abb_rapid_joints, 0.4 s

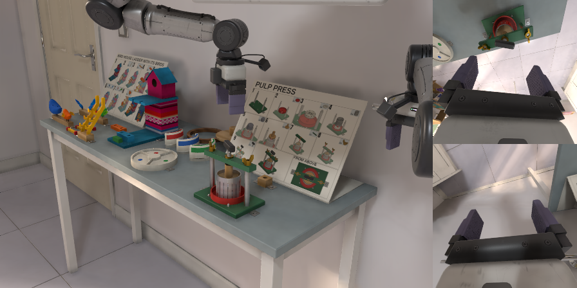R joints -38 2 0 142 0 -105 34, 157 -248 248, -1 -4 -100, 54 84 -4, 94. L joints 51 51 -100 136 43 -82 -143, 253 187 278, 0 0 -100, -81 -59 0, 94. Torso joints 729. Base. Camera -732 -133 549, 88 32 -34, 34 -94 0
T_ROB_R: MoveAbsJ [-37.7,2.5,0.1,141.7,-0.3,-104.7,34.0], vmax, fine, tool0;
T_ROB_R: g_MoveTo 94.0;
T_ROB_L: MoveAbsJ [50.8,51.1,-99.9,136.4,43.3,-82.1,-142.8], vmax, fine, tool0;
T_ROB_L: g_MoveTo 93.9;
Set_torso [729.2];
Set_base [0.0,0.0,0.0];

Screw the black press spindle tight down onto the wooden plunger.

Stop;
